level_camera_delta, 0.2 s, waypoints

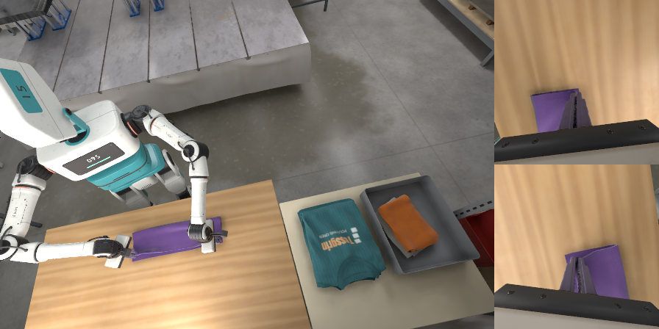R -684 1119 136, -11 99 2, 18 0 98, 7. L -275 1120 190, 5 100 3, 13 3 -99, 3. Base. Camera 1154, -11 88 46, 99 12 0

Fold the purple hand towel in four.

R501501490494499499540 L501499490494500499540
